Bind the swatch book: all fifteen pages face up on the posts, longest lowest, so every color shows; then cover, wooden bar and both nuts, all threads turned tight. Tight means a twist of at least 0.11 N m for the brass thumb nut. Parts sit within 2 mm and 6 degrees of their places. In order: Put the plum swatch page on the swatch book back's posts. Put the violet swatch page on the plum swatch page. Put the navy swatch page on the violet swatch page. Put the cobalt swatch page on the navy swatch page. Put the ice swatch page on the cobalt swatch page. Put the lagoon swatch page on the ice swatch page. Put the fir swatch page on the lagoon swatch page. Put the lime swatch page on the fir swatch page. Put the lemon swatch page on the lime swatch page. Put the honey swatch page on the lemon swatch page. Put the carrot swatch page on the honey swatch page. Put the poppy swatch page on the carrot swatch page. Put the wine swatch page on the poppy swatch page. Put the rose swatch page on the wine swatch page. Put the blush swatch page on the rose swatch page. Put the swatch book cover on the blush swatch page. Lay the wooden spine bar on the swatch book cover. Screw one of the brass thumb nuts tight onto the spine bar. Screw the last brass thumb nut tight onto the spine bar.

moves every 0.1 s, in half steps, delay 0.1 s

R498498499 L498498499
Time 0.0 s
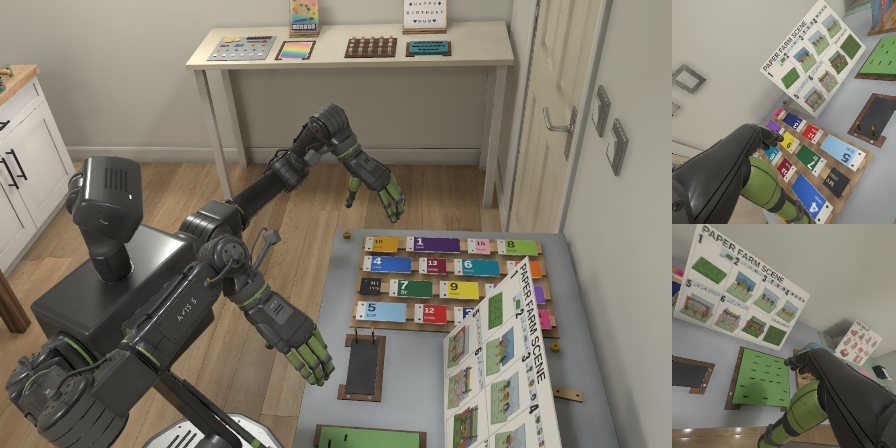C539 R465703413500600499586500450096t515488623i521606624m504606625r487607622l472604602e400669363 L501710518499600500414500551096t515512623i521394624m504394625r487393622l472396602e450715572

R498496499 L498494499
R498488499e501488502 L498486499e500490500
R498476499e502476501 L498476499e500480500
R499466498e502466501 L499466498e500470500
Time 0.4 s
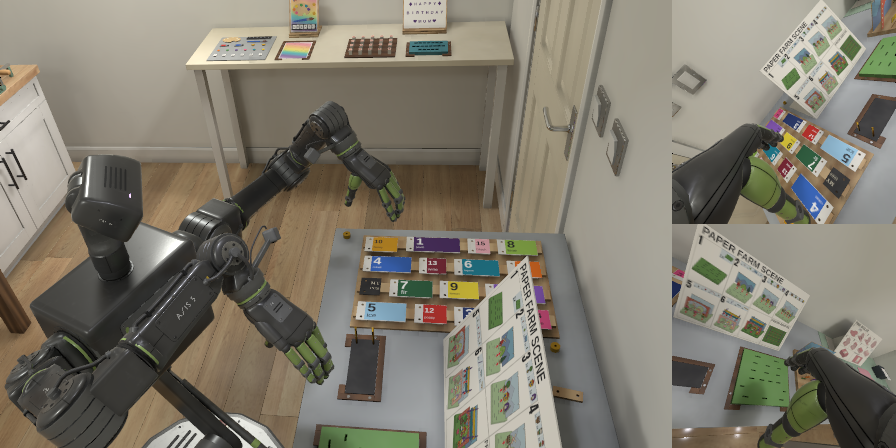C539 R465701413500600499586500450096t515488623i521606624m504606625r487607622l472604602e399668363 L501708518499600500414499551096t515512623i521394624m504394625r487393622l472396602e450714572

R499458498e501460502 L499458498e500462500
R498448499e501456504 L498448499e500452500
R498446499e501454504 L498446499e500450500
R498454499e501456502 L498452499e500456500
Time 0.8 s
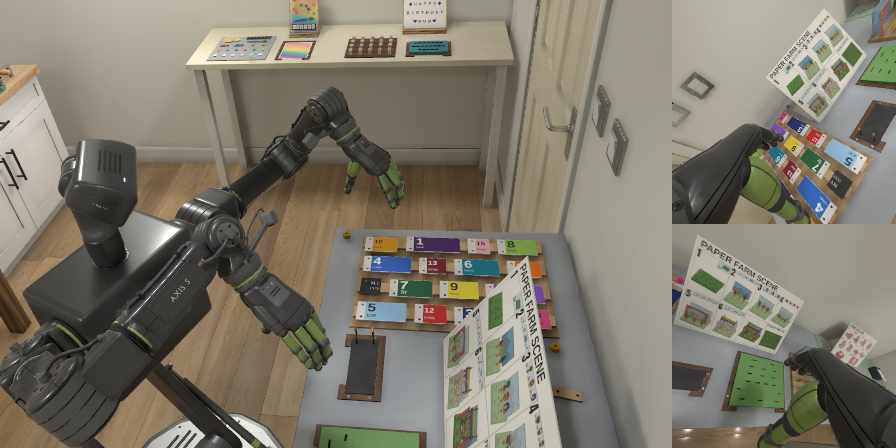C539 R465693413500600499586500449096t515488623i521606624m504606625r487607622l472604602e399660363 L501700518499600500414499551096t515512623i521394624m504394625r487393622l472396602e450705572

R498458499e501458502 L498456499e500462500
R498458499e501460502 L498456499e500462500
R498460499e502460501 L498458499e500462500
R498458499e502458501 L498458499e500462500
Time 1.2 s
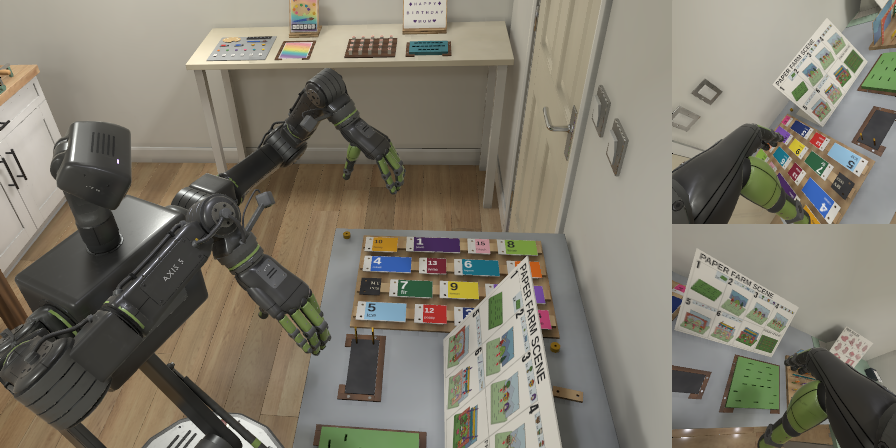C539 R465682413500600499586500449096t515488623i521606624m504606625r487607622l472604602e399651363 L501689518499600500414499551096t515512623i521394624m504394625r487393622l472396602e450695572

R498456499e502456501 L498456499e500460500
R498452499e501454502 L498452499e500456500
R496452499e501456502 L498452499e500456500
R496458499e502458501 L498456499e500462500
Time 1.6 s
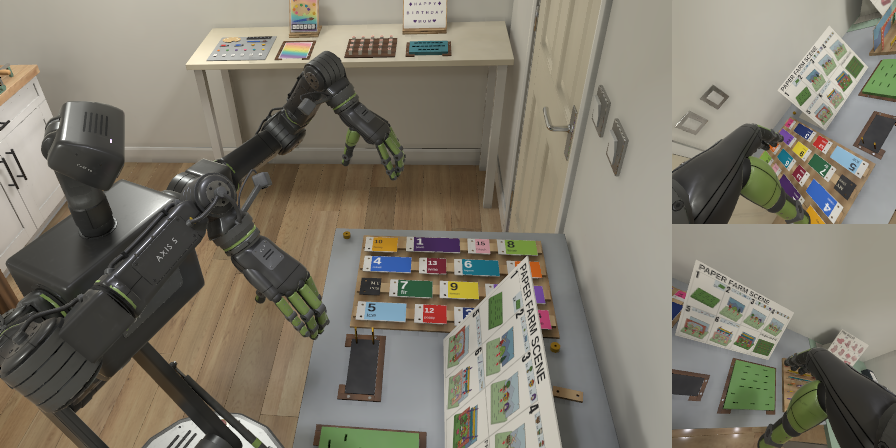C539 R465673413500600499586500449096t515488623i521606624m504606625r487607622l472604602e399641363 L501679518499600500414499551096t515512623i521394624m504394625r487393622l472396602e450686572

R498458499e502458501 L496456499e500462500
R498454499e501456504 L496454499e500458500
R498458499e501458504 L498458499e500462500
R496462501e502460501 L498460499e500464500
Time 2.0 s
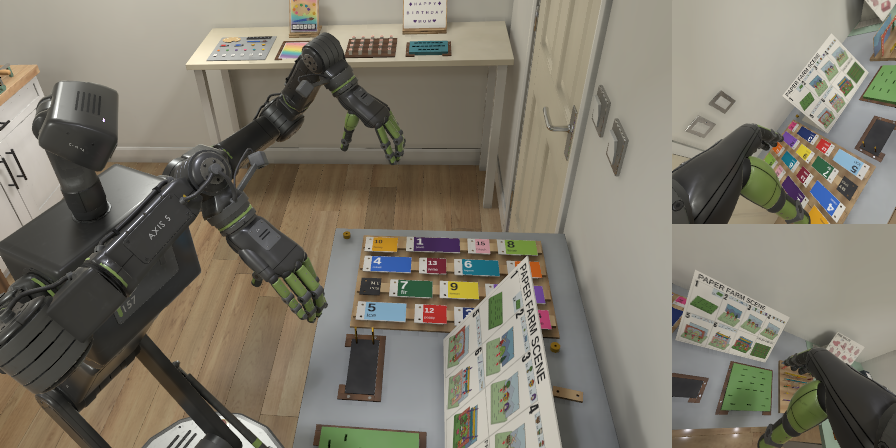C539 R465663413500600499586500449096t515488623i521606624m504606625r487607622l472604602e399632363 L501670518499600500414499551096t515512623i521394624m504394625r487393622l472396602e450677572

R496456501e502458501 L496456499e500460500
R496456499e502458501 L496456499e500460500
R496464499e502460499 L496464499e500468500
R498474499e502468499 L498474499e500478500
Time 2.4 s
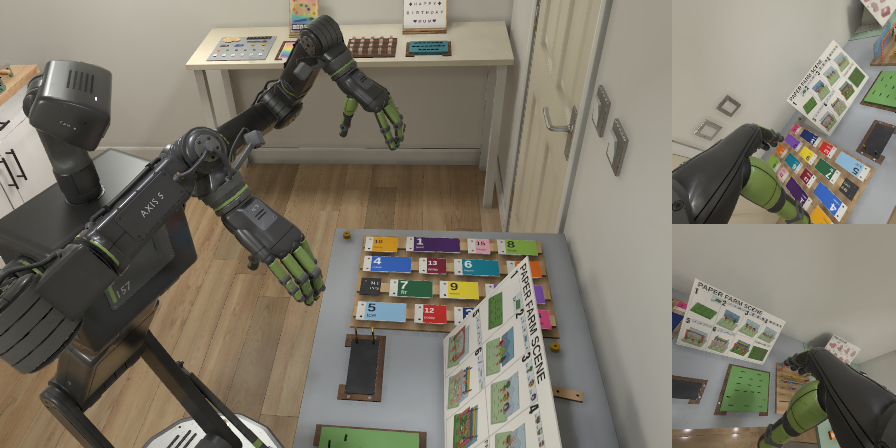C539 R465655413500600499586500450096t515488623i521606624m504606625r487607622l472604602e399623363 L501661518499600500414499551096t515512623i521394624m504394625r487393622l472396602e450668572

R498486499e502484499 L498486501
hold
L496496499
hold
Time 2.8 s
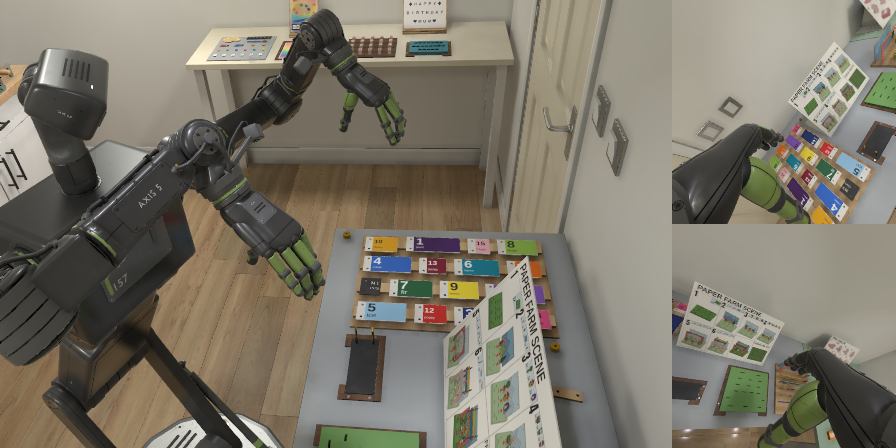C539 R465653413500600499586500450096t515488623i521606624m504606625r487607622l472604602e400619363 L501660518499600500414499551096t515512623i521394624m504394625r487393622l472396602e450665572

hold
hold
B502502501
B507508504
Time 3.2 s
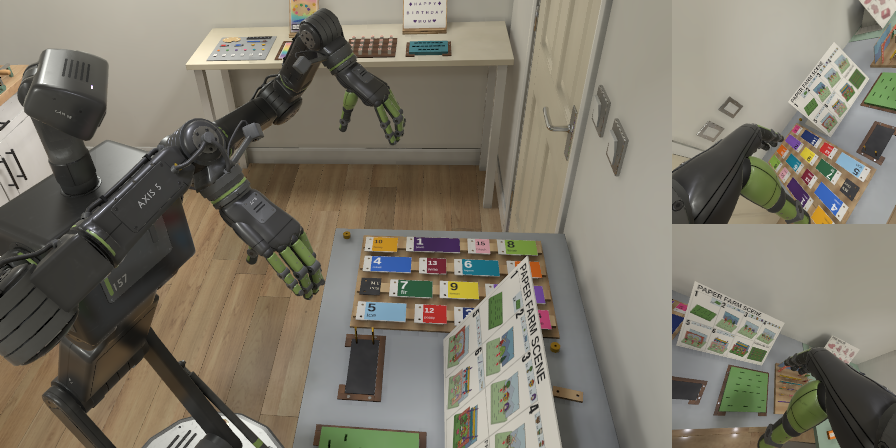C539 R465653413500600499586500450096t515488623i521606624m504606625r487607622l472604602e399619363 L501659518499600500414499551096t515512623i521394624m504394625r487393622l472396602e450665572

B514517509
B522526514
B528534519
B534541522
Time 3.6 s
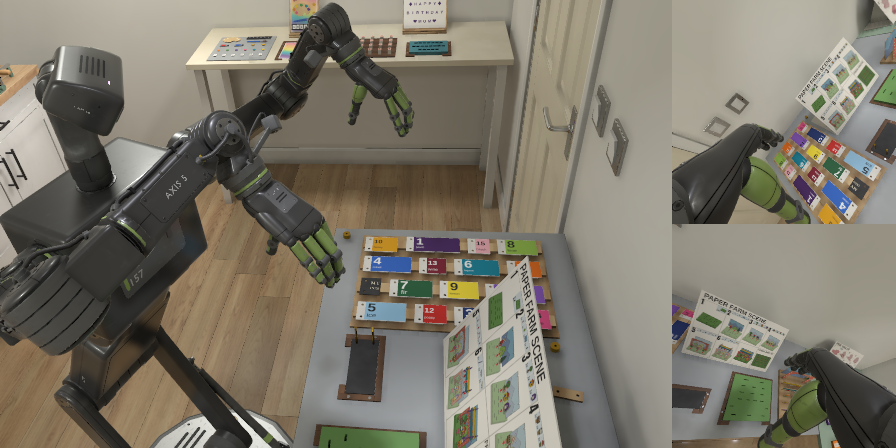C539 R476652419501600500588499452096t515488623i521606624m504606625r487607622l472604602e410619367 L508658525500600500413500549096t515512623i521394624m504394625r487393622l472396602e455665577

B538546525
B540549526
B541551527
B540550527
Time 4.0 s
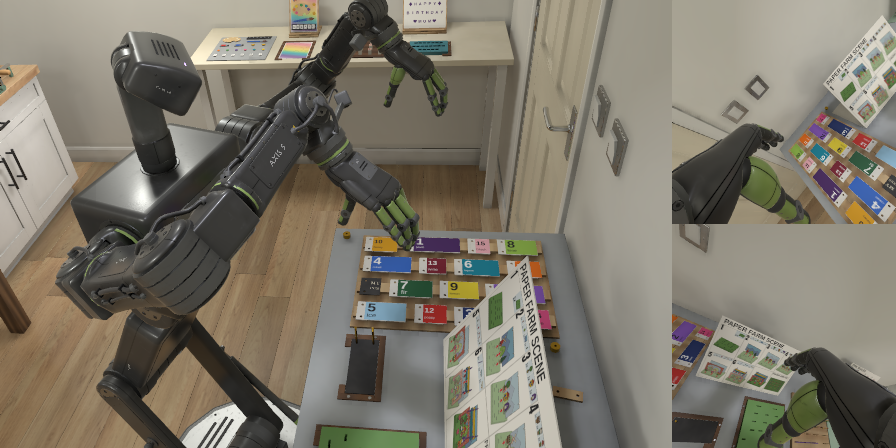C539 R505653437500600499591500459096t515488623i521606624m504606625r487607622l472604602e441619379 L530659545499600500409499542096t515512623i521394624m504394625r487393622l472396602e470665591

B539548526
B536545524
B533540521
B528533518
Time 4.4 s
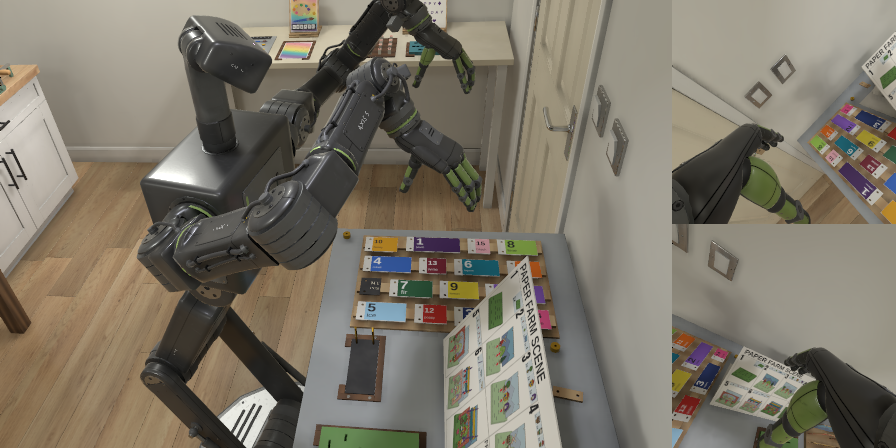C539 R531653458500600499594500466096t515488623i521606624m504606625r487607622l472604602e472618395 L547659567499600500406499535096t515512623i521394624m504394625r487393622l472396602e485665609

B522525514
B514517510
B506508505
hold
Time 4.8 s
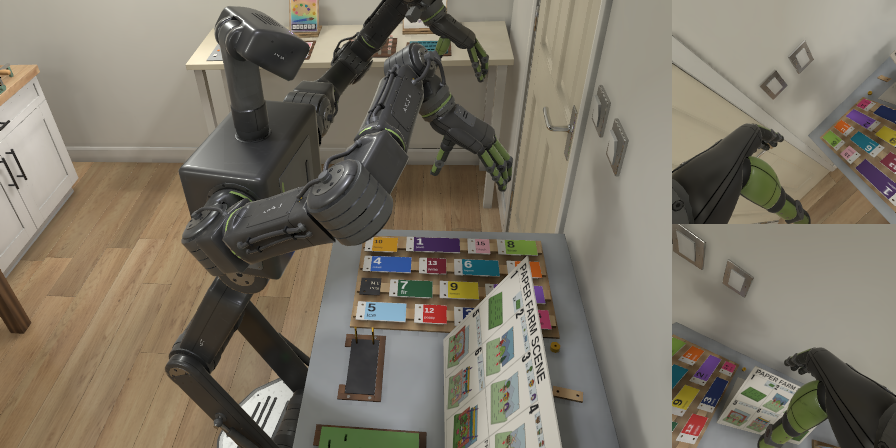C539 R544653468500600499595500470096t515488623i521606624m504606625r487607622l472604602e489618404 L556660579499600500405499531096t515512623i521394624m504394625r487393622l472396602e493665619

hold
hold
hold
hold
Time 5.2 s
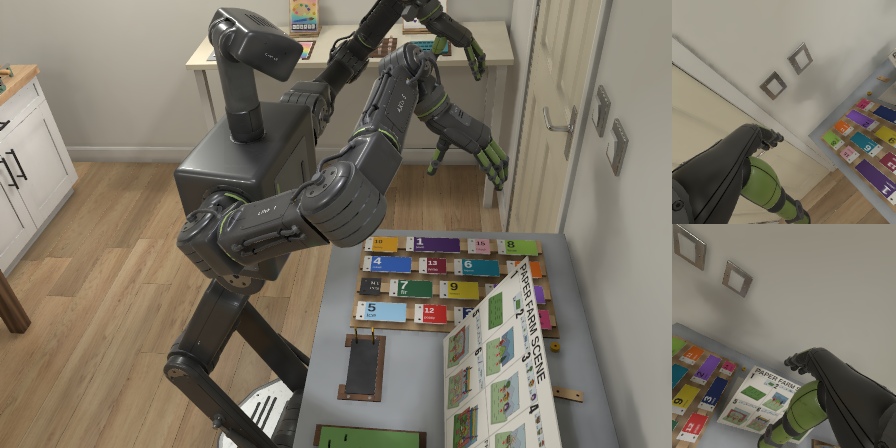C539 R542652467501600500595499470096t515488623i521606624m504606625r487607622l472604602e490618404 L554659578500600500405500531096t515512623i521394624m504394625r487393622l472396602e493665620

hold
hold
hold
hold
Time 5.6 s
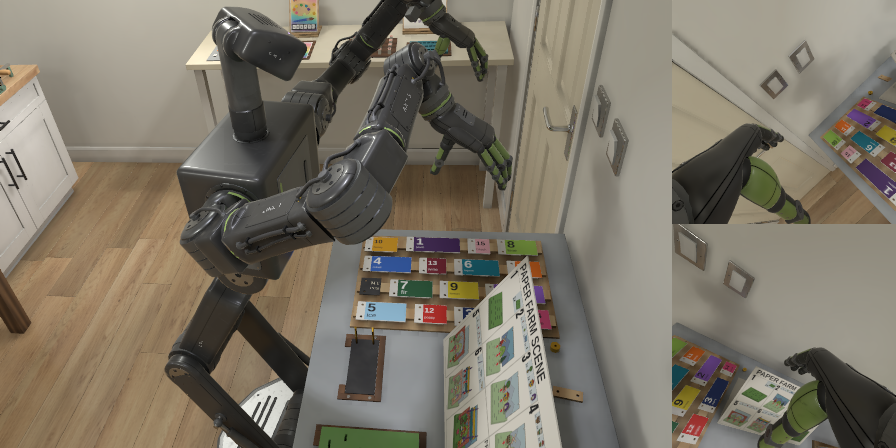C539 R544653468500600499595500470096t515488623i521606624m504606625r487607622l472604602e490619405 L555659579499600500405499531096t515512623i521394624m504394625r487393622l472396602e493665620

hold
hold
Li501500500r500513502l500503502
Li502500500m501500500r501546492l502524507
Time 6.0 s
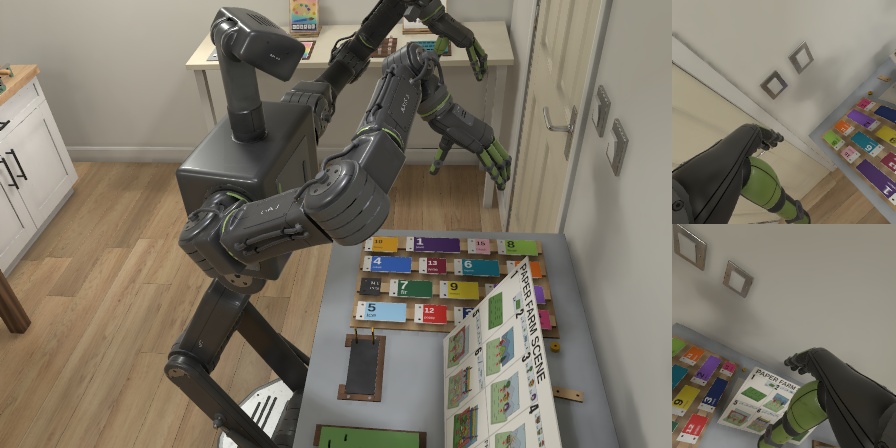C539 R543652468500600499595500470096t515488623i521606624m504606625r487607622l472604602e490618405 L555659578499600500405499531096t515512623i521394624m504394625r487393622l472396602e493665620

Li502500500m502500500r502561468l506556494
Lr502549450l507561465
Lr502522458l504538454
Lr501505479l501509465
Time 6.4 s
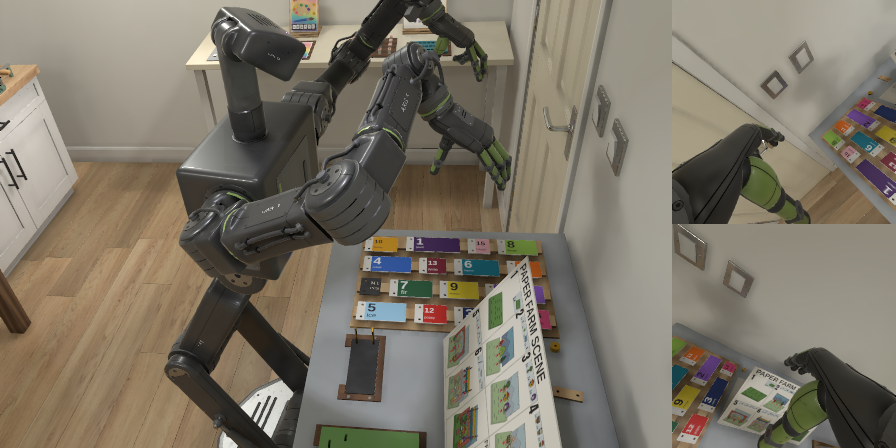C539 R543652468500600499595500470096t515488623i521606624m504606625r487607622l472604602e490619405 L555659578499600500405499531096t515512623i523394624m506394625r490459582l478460584e493665620

L498498499l500500488
Lt500498501i501503501m500502500r500499494l501499495
R491500492 L496506495500504500500t500488501i500515501m500512500
R484502482 L493518492500510500500t500489501
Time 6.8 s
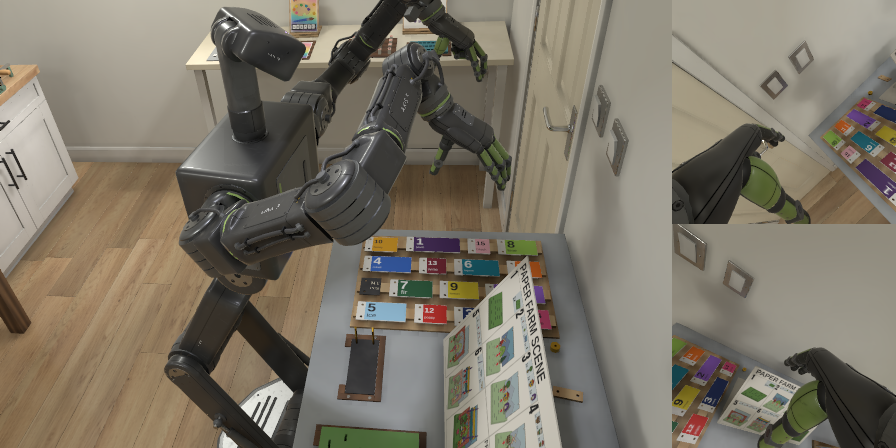C539 R543653468500600499595500470096t515488623i521606624m504606625r487607622l472604602e490619405 L555659578499600500405499531096t515511623i524396625m506395625r490460568l479462561e493665620

R470504463 L489542485500520500500t500487501i500511500m500512500
R453506443 L486568475500532500500t500497500i500499500m500501500
R440508426 L483590465500542500500t500484501i500506501m500508500r500500498l500500498
R430510415 L482604462500548500500t500496500i500504500m500505500r500500499l500500499
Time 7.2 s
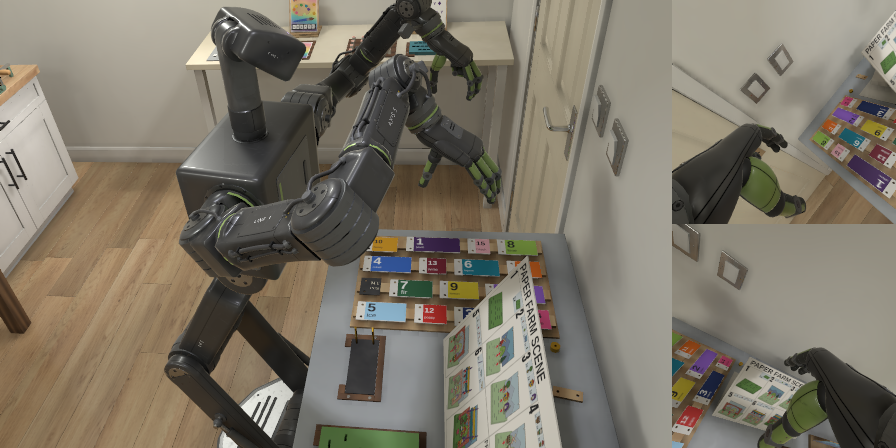C539 R538654461500600500595499470096t515488623i521606624m504606625r487607622l472604602e486620397 L554669575499600500411499545075t515498625i523409626m506407625r490460566l479461560e492674619

R426512410e425522420 L479610460500550500500t500497500i500502500r500500501
R426512410 L480610462500552500500t500501500r500500501l500500501
R426512410 L480612462499552498500t501483499i500506500m500509499r500499499l500500499e470568476
R429512411 L480612462499552498500t500501500i500499500m500501500r500499500l500500501e466556479
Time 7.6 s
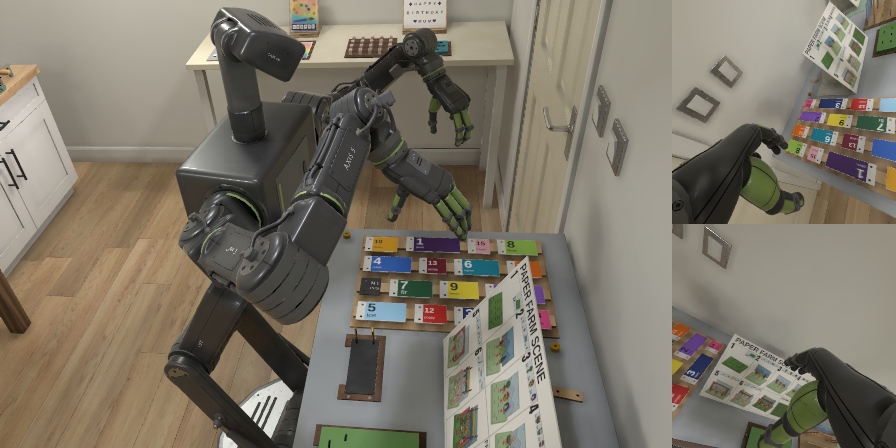C539 R521657439501600500595499470096t515488623i521606624m504606625r487607622l472604602e470626379 L549696566499600500437500578065t515492625i523412626m506412625r490460566l479461559e488694614

R427512412 L482612462500552500500t500504499i500500499
R426512410 L482612462500552500500r500500501
R428512409 L481610460499552498500
R428512409 L479612460498552499500
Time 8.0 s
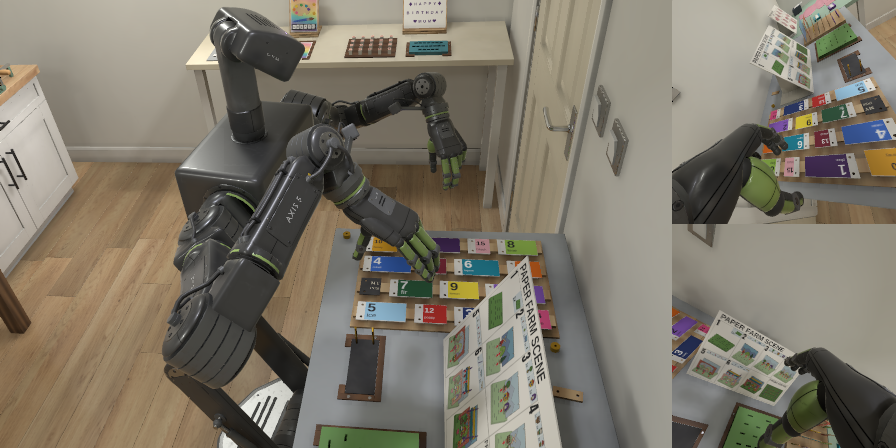C539 R507660423501600500595499470096t515488623i521606624m504606625r487607622l472604602e448637366 L546718559499600499467500594063t515492624i523413625m506414625r490459566l478461560e482704610

R433510418 L481608466499548498500
R440508428 L484604469499544498500
R456506446 L489592476499534498500
R473504466 L493576483499522498500
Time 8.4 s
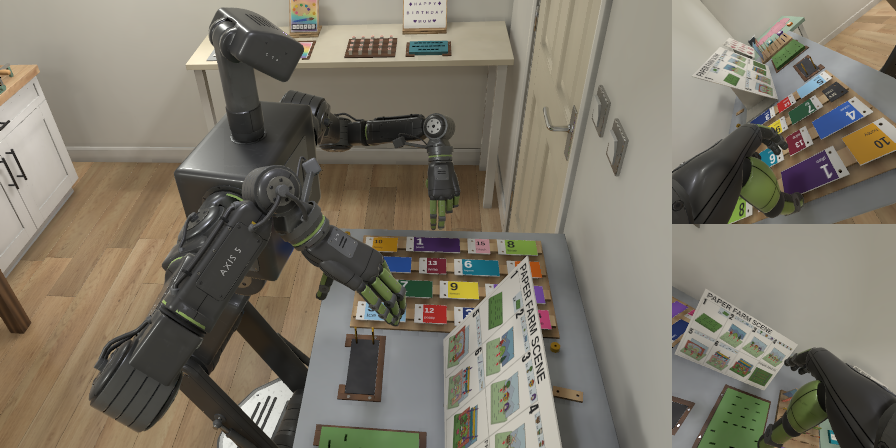C539 R493662404501600500595499470096t515488623i521606624m504606625r487607622l472604602e423651362 L542742551499600499503501600065t515493624i523413625m506413625r490459566l478461560e481710606

R487500485 L496554493500512500500
R496498495 L499530498
R500498500 L500514500
hold
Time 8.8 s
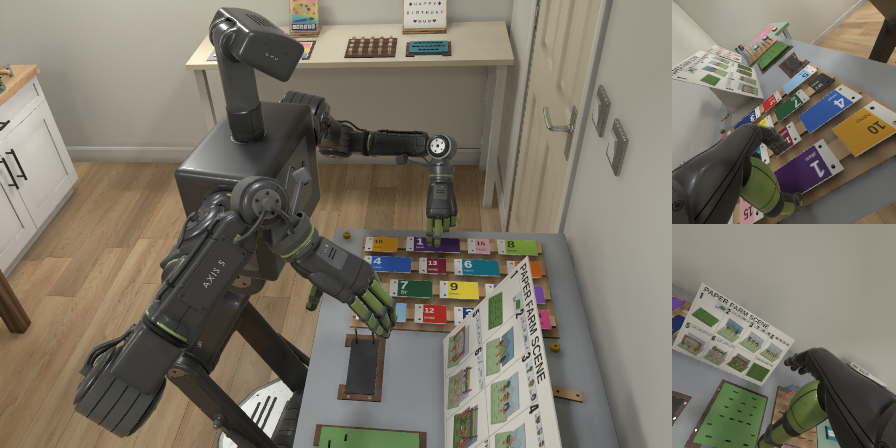C539 R489663399500600500595500470096t515488623i521606624m504606625r487607622l472604602e417655363 L541755548500600499514501599065t515493624i523413625m506413625r490459566l478461560e481713603

hold
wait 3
L501496502
R498498501
hold
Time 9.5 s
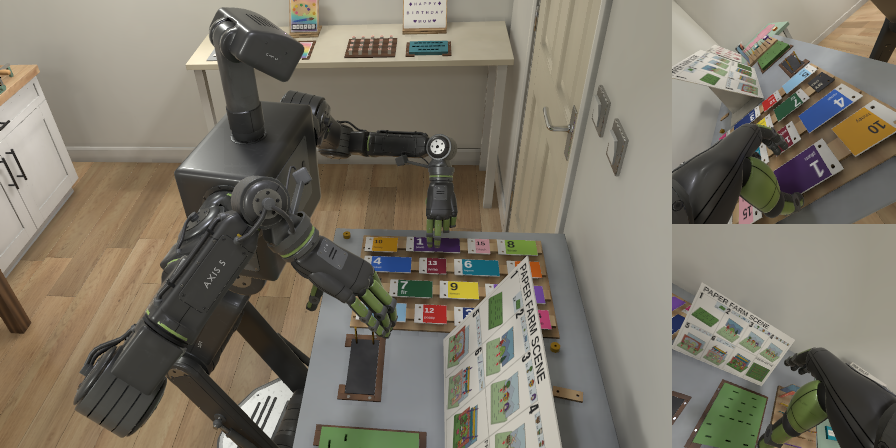C539 R489663400500600500595500470096t515488623i521606624m504606625r487607622l472604602e417654363 L541755548500600499514501599065t515493624i523413625m506413625r490459566l478461560e481713603

L498498501
hold
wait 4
L496514499
L491528499
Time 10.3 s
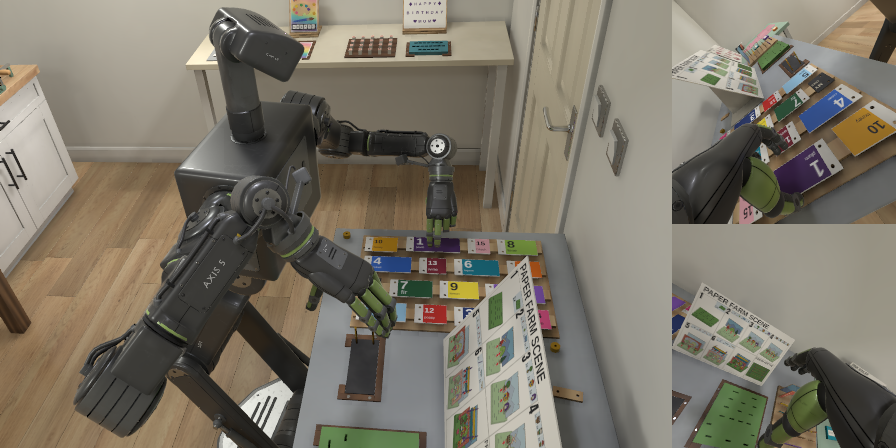C539 R489663400500600500595500470096t515488623i521606624m504606625r487607622l472604602e417654363 L541755549500600499513501599065t515493624i523413625m506413625r490459566l478461560e481713603

L491530499
L498520501e493512490
L500516500
L500512500
